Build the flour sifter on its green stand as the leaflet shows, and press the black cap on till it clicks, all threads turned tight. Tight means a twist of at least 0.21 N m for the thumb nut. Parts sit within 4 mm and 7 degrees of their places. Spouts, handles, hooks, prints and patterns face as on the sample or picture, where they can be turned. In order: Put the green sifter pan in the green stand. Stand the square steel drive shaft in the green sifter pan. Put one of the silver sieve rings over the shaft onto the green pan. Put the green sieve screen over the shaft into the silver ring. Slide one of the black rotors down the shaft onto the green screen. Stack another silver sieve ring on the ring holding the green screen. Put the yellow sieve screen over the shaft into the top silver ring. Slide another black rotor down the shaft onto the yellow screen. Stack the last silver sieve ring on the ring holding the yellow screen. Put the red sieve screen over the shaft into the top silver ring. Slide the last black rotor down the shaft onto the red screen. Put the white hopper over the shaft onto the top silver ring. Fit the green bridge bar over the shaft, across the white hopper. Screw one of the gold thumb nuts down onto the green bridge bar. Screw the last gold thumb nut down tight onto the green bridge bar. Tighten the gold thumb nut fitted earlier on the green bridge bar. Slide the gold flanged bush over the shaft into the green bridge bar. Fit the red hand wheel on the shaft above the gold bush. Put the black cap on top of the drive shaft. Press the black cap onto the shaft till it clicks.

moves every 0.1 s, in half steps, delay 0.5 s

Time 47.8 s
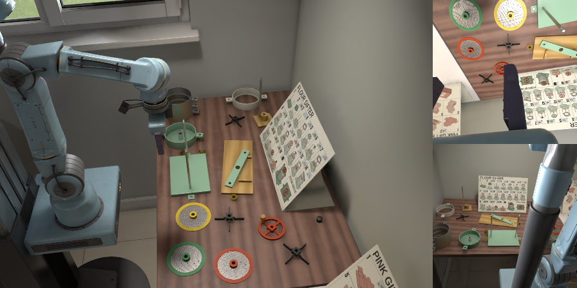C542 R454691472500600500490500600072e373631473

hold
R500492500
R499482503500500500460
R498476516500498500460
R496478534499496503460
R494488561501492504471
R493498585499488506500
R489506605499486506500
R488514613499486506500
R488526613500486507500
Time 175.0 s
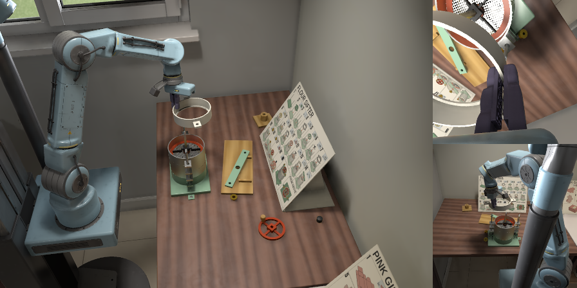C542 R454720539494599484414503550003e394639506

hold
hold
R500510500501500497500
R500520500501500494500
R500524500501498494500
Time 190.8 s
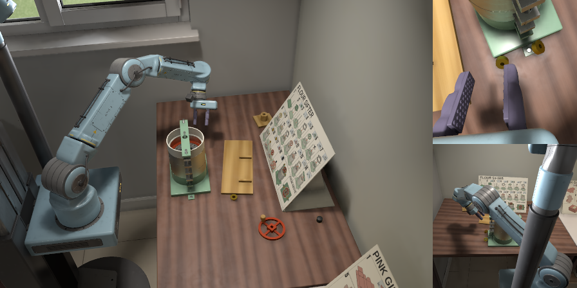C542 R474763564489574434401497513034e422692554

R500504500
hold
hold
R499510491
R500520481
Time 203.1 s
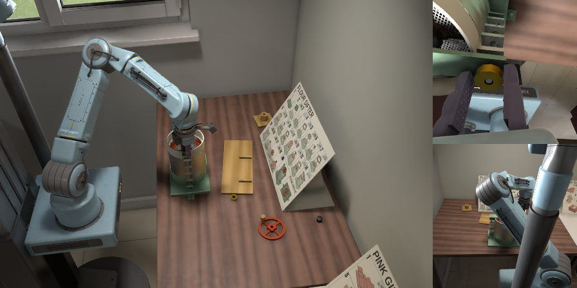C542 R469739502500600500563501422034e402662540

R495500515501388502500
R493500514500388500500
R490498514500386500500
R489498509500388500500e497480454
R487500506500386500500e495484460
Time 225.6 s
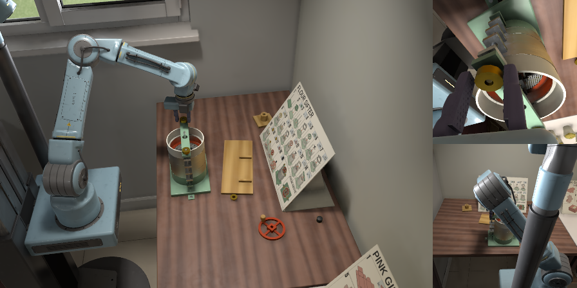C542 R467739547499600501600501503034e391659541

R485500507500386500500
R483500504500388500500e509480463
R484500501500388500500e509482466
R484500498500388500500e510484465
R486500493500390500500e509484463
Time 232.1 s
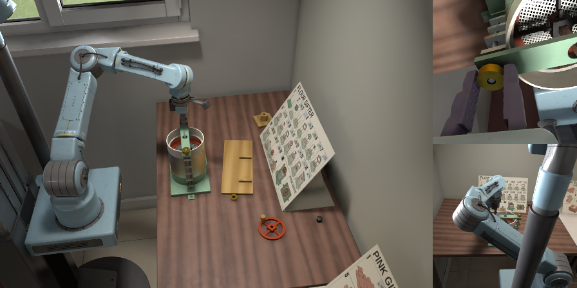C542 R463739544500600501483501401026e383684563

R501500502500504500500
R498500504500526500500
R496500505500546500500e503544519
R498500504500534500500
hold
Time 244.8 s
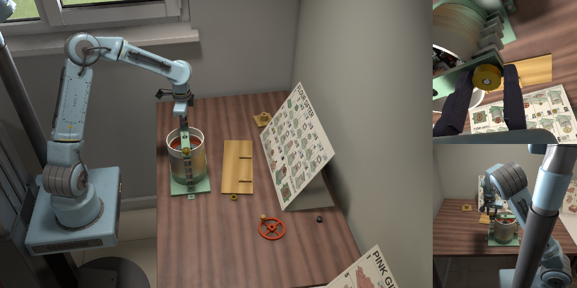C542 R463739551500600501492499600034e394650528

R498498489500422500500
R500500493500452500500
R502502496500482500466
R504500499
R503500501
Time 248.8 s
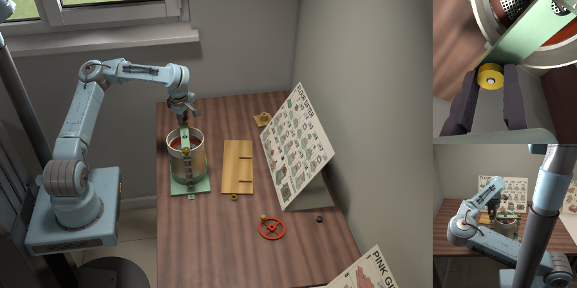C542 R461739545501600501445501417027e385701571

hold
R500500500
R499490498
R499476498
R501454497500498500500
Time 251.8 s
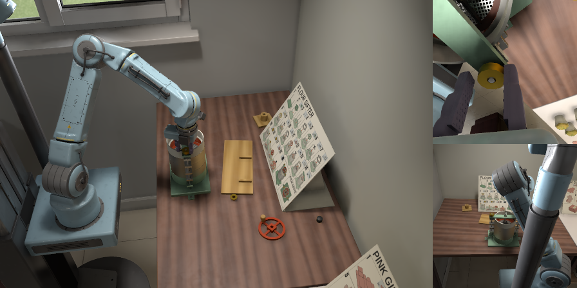C542 R470739504500600501596500471026e401654531

hold
R498500497500526500500e501516523
R497500495500556500500
R495500492500582500500
R492500491500600500500
R490500492498608501500
R490500495498608501500
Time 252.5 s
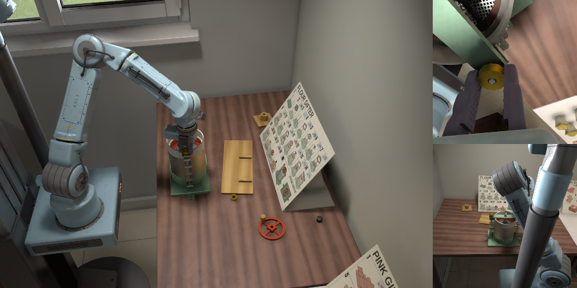C542 R470739504500600501593500463025e401655533

R486500497500610500500
R487500499500608500500
R488500503500608500500
R489500505500608500500
R490500507500608500500
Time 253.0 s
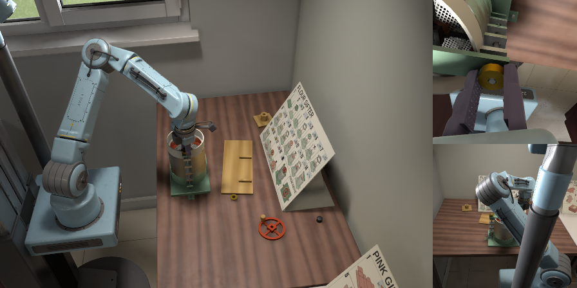C542 R468739502500600501528501404025e403669547

R491500508498606501500
R494500509498592501500
R497500509500572500500e521572522
R501500504500538500500e519554514
R501500502500514500500
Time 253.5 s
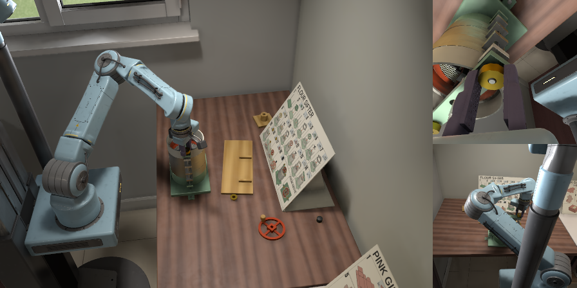C542 R465739503500600501434501425025e406688559

hold
hold
R503500501500498500510
hold
hold
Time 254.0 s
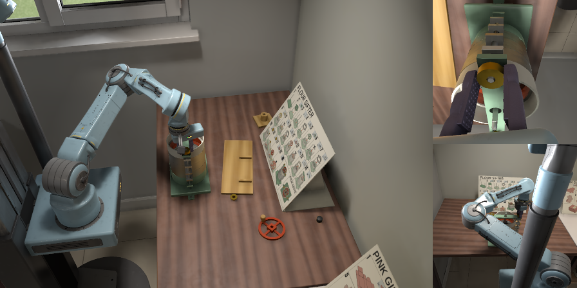C542 R464739504500600501405500469027e410703564

hold
R502496499
R499486498
R499468498e497482495
R500448500500498500500e499478491
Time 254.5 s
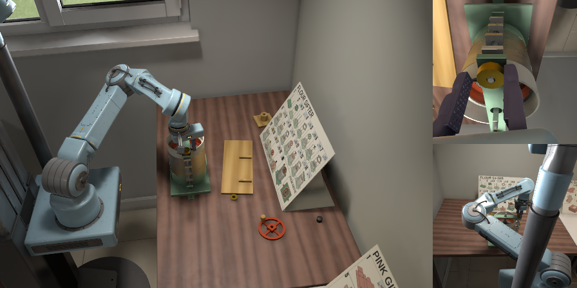C542 R464739504500600501405500469037e410703564

R506452498500488500504e500470488
R517470496500474500500
R527488494500458500500
R536498493500444500500
R539504491500434500500
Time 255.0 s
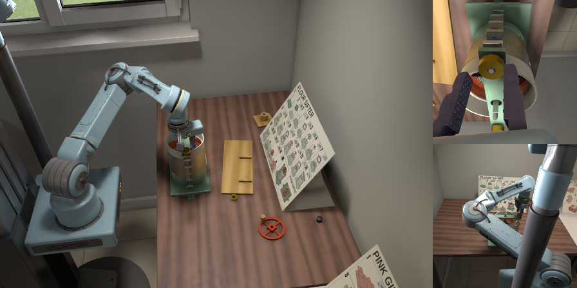C542 R464732504500600501405500469037e410699563

R541510490500432500500
R542516492500432500500
R543522493500432500500
R543530493499434498500
R542538492501434497500
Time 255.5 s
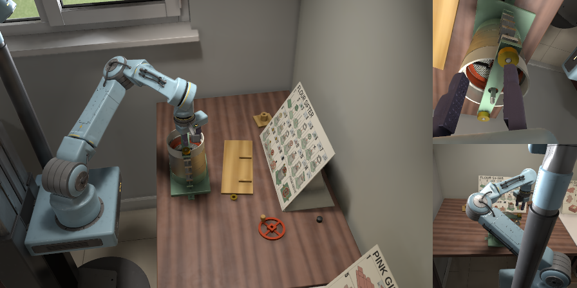C542 R471729502500600501427501432041e412689557

R541544490502434499500
R541550490500434500500
R541554493500434500500
R542556494500432500500
R544556491500432500500
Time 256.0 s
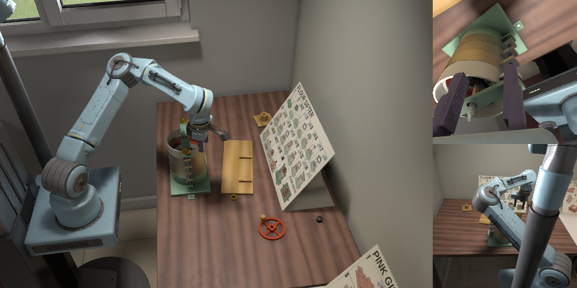C542 R483736500500600501484501401041e419684550

R542556492500434500500
R542556492502432499500
R542554492502434499500
R542556492500432500500e542520473
R542556492500432500500
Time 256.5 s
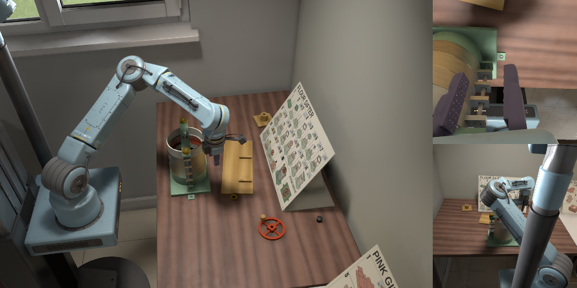C542 R495751498500600500546501411041e429684543

R538556492500438500500
R532554494499450498500
R521546499501466497500
R509536499500484500500
R503526498500494500500
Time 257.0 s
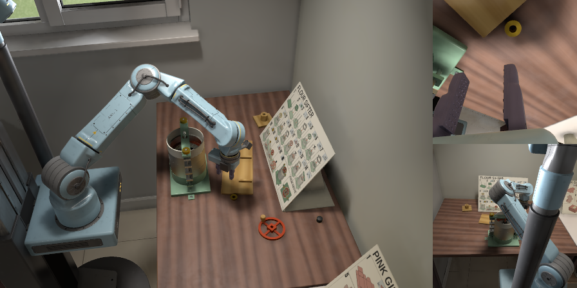C542 R507766496499600501591501458041e441688534

hold
hold
hold
hold
R497514499
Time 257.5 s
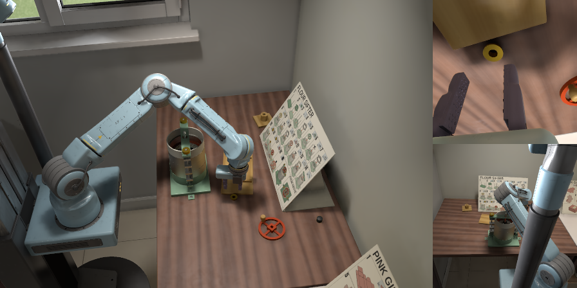C542 R512778495500600500599500485041e447693530

R497528499
R498536501
R500538500
R497530499
R496522501e503516505
Re502510503
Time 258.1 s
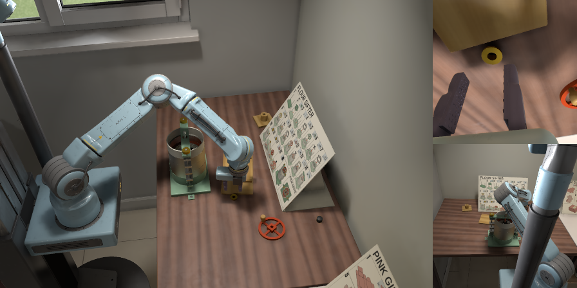C542 R511780494500600500599500485041e448694531

R500502500
hold
R500500500500500500460
hold
hold
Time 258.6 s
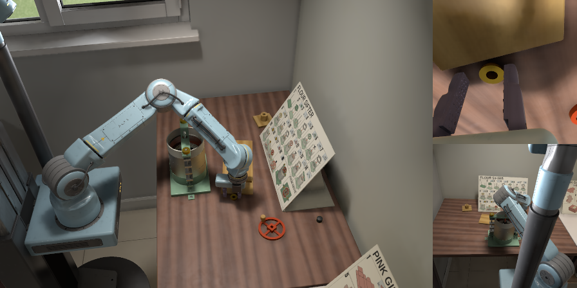C542 R511788495500600500599500485041e449699532

hold
hold
hold
hold
hold
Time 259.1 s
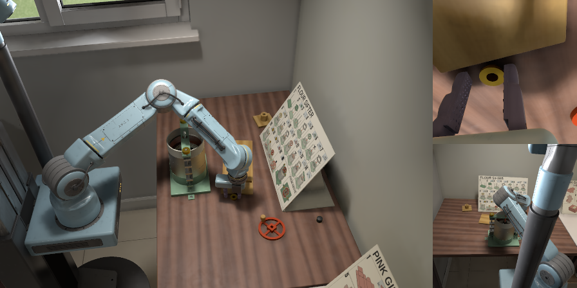C542 R511788495500600500599500485027e449699532

R500486500
R498468501
R492442505
R483420514501498502500
R465402527501494502500e445432514
R450396537500492500500
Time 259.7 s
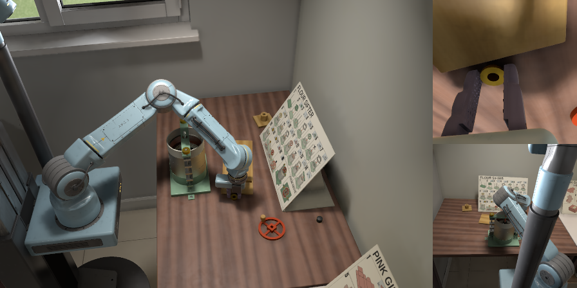C542 R511788495500600500599500485026e449698532

R443394544498490501500
R442396543498490501500
R443398544500490500500
R441398545500490500500
R436400549500490500500e408438498
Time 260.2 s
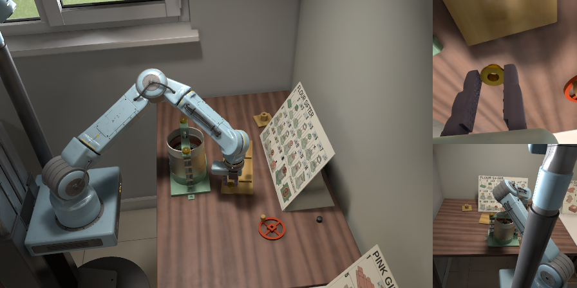C542 R505768499500600501599500488026e437682534

R432408554500488500500e407446496
R427428557499488503500
R426452558499488503500
R436478549500490500500
R452502536500492500500
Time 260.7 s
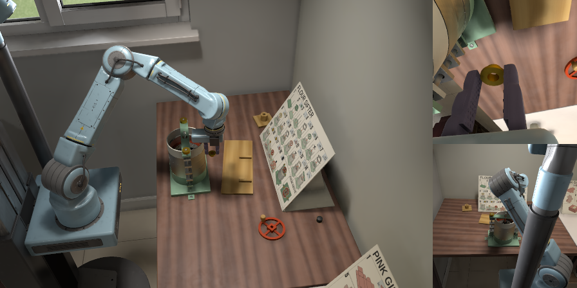C542 R489739511500600501600500497026e412662535

R475520521
R492526510500498500500
R498518504
hold
hold
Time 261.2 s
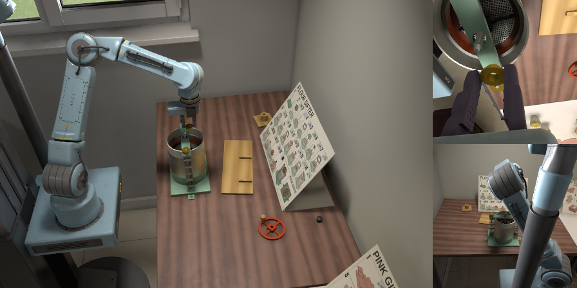C542 R470725525500600501600500508026e391653534

hold
R500506500
R498514501498498501500
R498518501
R500516500500500500500
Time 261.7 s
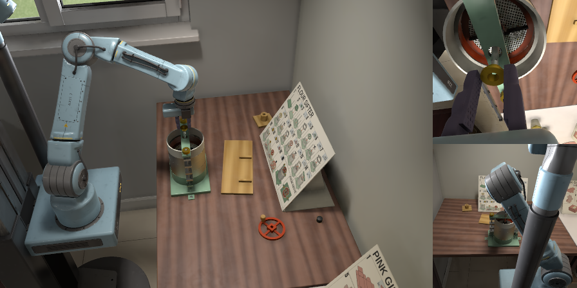C542 R468729527500600501600500509026e391654535

R502516499
R500516500
R500518500
R500516500
R500514500
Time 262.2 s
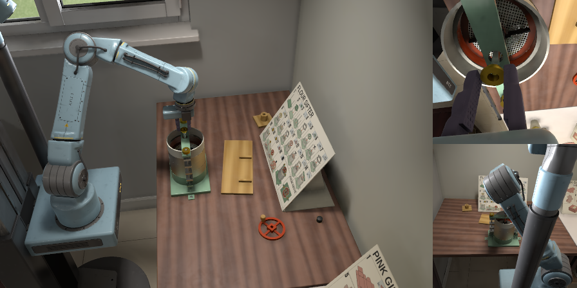C542 R468733527499600500599501510026e392655537

R500512500
R500510500
R500506500
hold
hold
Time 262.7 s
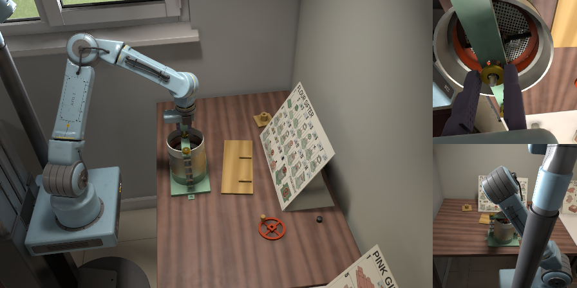C542 R468737527499600500600501510026e393657538

R500504500
R500506500
R499506498
R499506498
hold
hold
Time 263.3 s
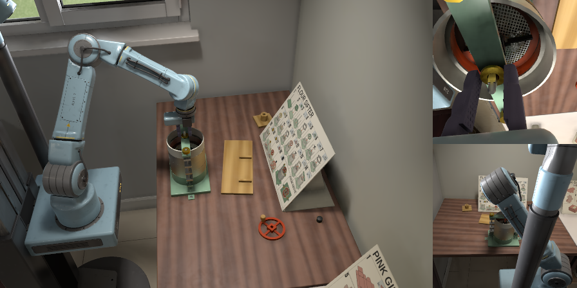C542 R468739527499600500600501510026e394658539

R501502502500500500510
hold
hold
hold
R500500500
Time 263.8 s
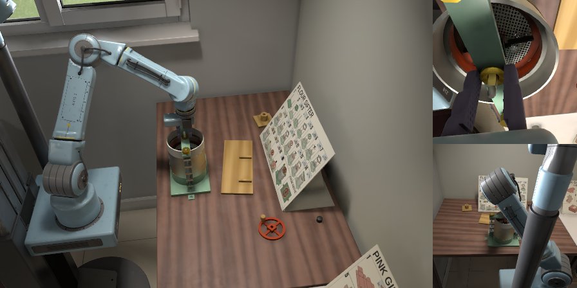C542 R468740527499600500600501510026e394658539

R503490501
R504476499
R503458498
R507448496503502501497e494484483
R520462480506508501500
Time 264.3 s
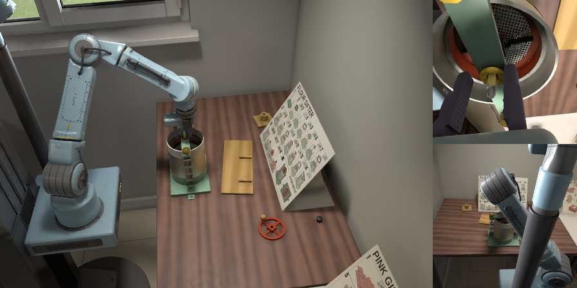C542 R468740527499600500599501510036e394658539

R538480463510514501500
R558496443514522500500
R574506426518528498500
R583518418519530497500
R586528416522532497500
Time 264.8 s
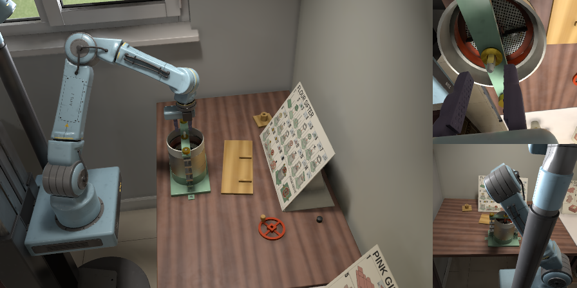C542 R470730525499600502600501507033e394655535

R586540416521532496500
R584550417520532494500e602546462
R579558420519530492500
R579564423517528494500
R579566423516528492500
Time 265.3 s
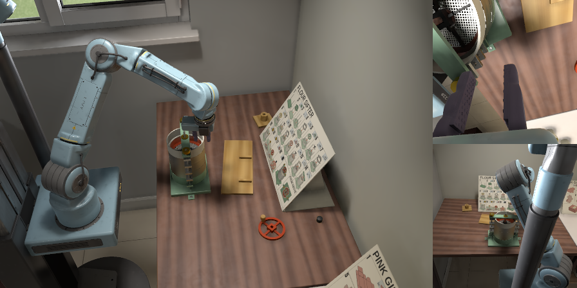C542 R490733506503598519598501482033e417658525

R580568424517528489500
R578568425517528489500
R577568424515530490500e573576443
R579568423514530489500e566580443
R578568425513528487500e559580440
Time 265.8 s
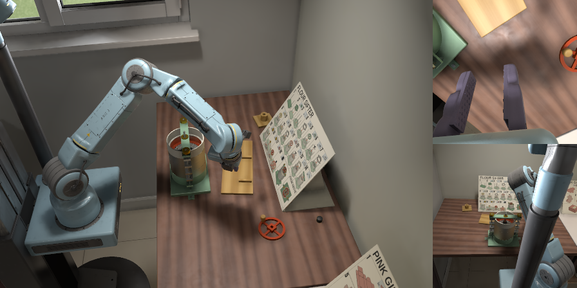C542 R513748484516593533589501455033e443672513

R564562437511522488500e546570446
R548556452508518490500e533560459
R529548474505510492500e521544477
R512536492502504496500
R503520501
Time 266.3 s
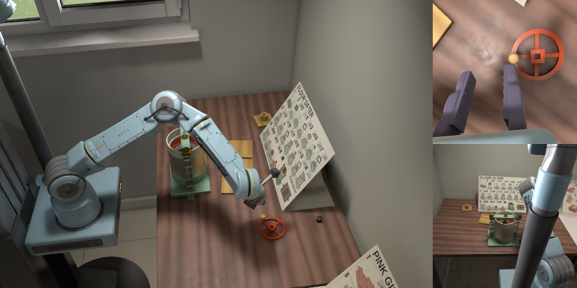C542 R534766462535585539574501432033e463692496

hold
hold
hold
hold
R500512500
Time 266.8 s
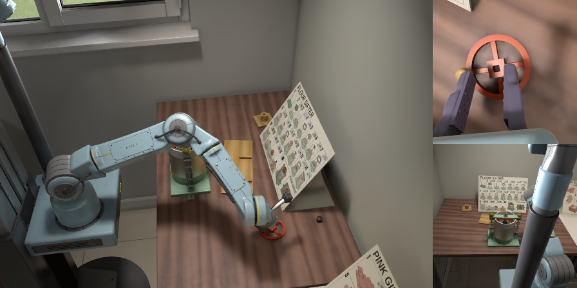C542 R541777455543581539567500426033e468703489

R498526501
R499538503
R499540503
R498530501
R497520502
R497510502
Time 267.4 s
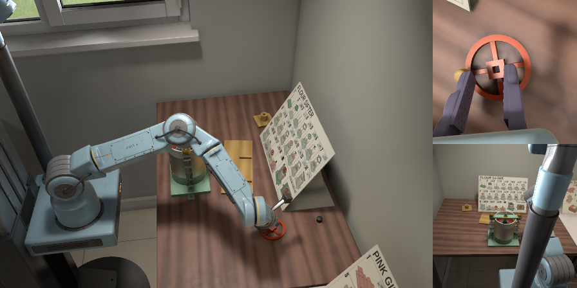C542 R541779456543582539568500426033e469704489

hold
hold
R500500500500500500467
hold
hold
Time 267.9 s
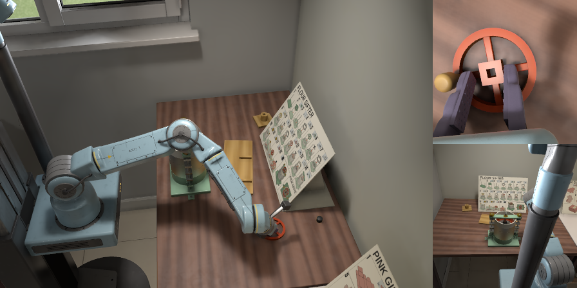C542 R540787456543582539568500426033e470708489

hold
hold
hold
hold
hold
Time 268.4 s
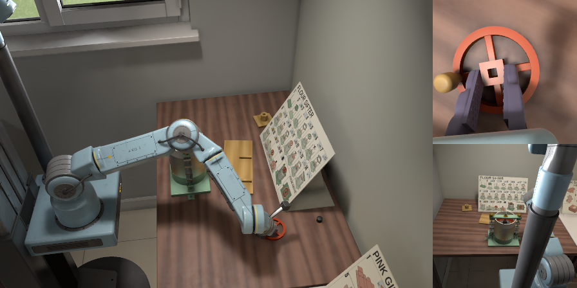C542 R540787456543582539568500426023e470708489

R500486500
R499470503
R492448510500492500500e489468509
R483434518500482500500
R466432536500468500500
R448436553500454500500
R437432567501440502500
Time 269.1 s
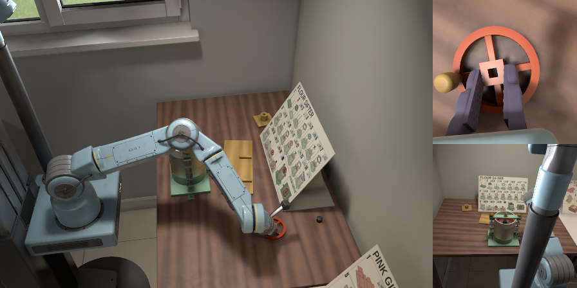C542 R540784456543581539568500426023e469706490

R428426573499432503500
R426426574498430501500
R426426574500430500500
R424424573501430502500
R425426572501432502500
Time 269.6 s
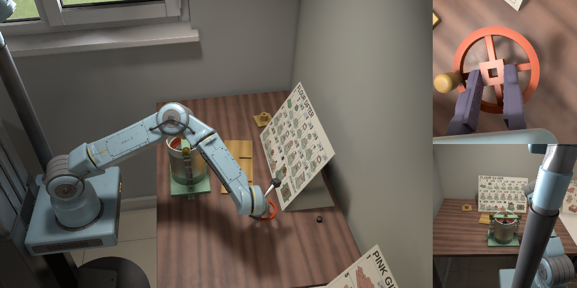C542 R529766468527581551589499454023e462689491

R427426571501432502500e452448514
R426426570500430500500
R426430570500430500500
R428434568499430503500
R429446567498430501500
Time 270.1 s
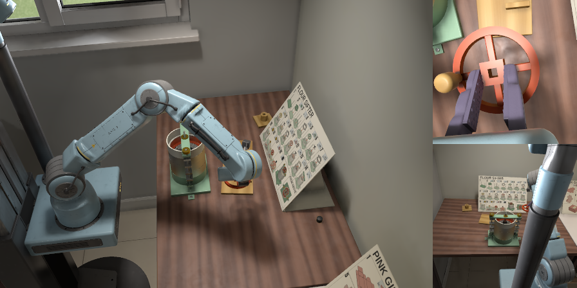C542 R509746488491582557598499517023e449669493

R429458567500430500500
R428472566501430502500
R430484565501432502500
R433494565500434500500
R438502559500438500500
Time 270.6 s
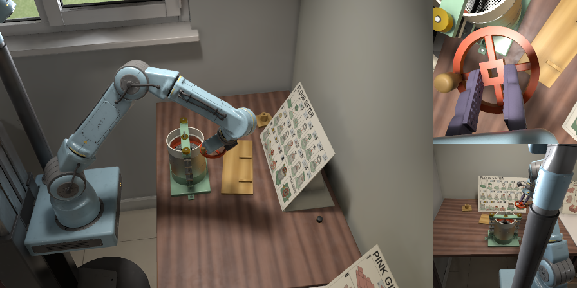C542 R489728506458582539568500574023e435657497

R451508549500448500500
R464514536498462501500
R477520520500476500500
R491524508500490500500
R498516501e500506512
